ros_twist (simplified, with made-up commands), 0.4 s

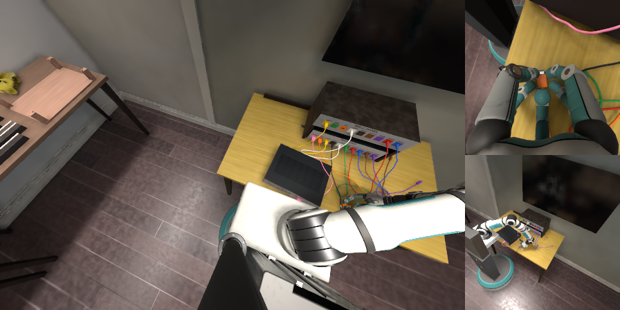R 320 -317 788, -17 55 -82, 76 -46 -46, 26, tips 0 -22 147, 21 -7 147, 12 16 147, 12 -17 93, -19 -6 146. Base. Camera -3 207 1638, 39 16 -91, 37 -93 0

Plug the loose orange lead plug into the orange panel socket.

twist: {linear: {x: 0.001, y: 0.001, z: -0.017}, angular: {x: 0.00, y: 0.00, z: 0.00}}
gripper: {position: 0.027}
thumb: {thumb_x: 0.000, thumb_y: 0.000, thumb_z: 0.000}
index: {index_x: 0.000, index_y: 0.000, index_z: 0.000}
middle: {middle_x: 0.000, middle_y: 0.000, middle_z: 0.000}
ring: {ring_x: 0.000, ring_y: 0.000, ring_z: 0.000}
little: {little_x: 0.000, little_y: 0.000, little_z: 0.000}
cmd_vel: {linear: {x: 0.000, y: 0.000}, angular: {z: 0.000}}
